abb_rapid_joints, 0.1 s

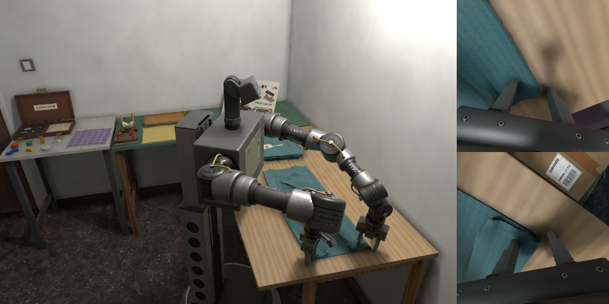R joints 94 15 -120 120 -59 -12 24, 401 -114 15, 1 6 -100, -24 -97 -6, 51. L joints 90 -16 -132 41 -62 33 50, 609 11 15, -6 2 -100, 97 -24 -6, 52. Torso joints 694. Base. Camera 465 -1146 1044, -31 82 -48, 94 34 -4
T_ROB_R: MoveAbsJ [94.0,15.1,-120.0,119.8,-59.3,-11.8,24.4], vmax, fine, tool0;
T_ROB_R: g_MoveTo 51.4;
T_ROB_L: MoveAbsJ [89.8,-16.0,-132.3,41.0,-61.7,33.2,50.3], vmax, fine, tool0;
T_ROB_L: g_MoveTo 51.9;
Set_torso [694.0];
Set_base [0.0,0.0,0.0];

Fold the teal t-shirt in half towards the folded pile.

T_ROB_R: MoveAbsJ [93.9,15.0,-120.0,119.6,-59.2,-11.8,24.4], vmax, fine, tool0;
T_ROB_L: MoveAbsJ [89.7,-15.8,-132.1,41.4,-61.7,32.9,50.4], vmax, fine, tool0;
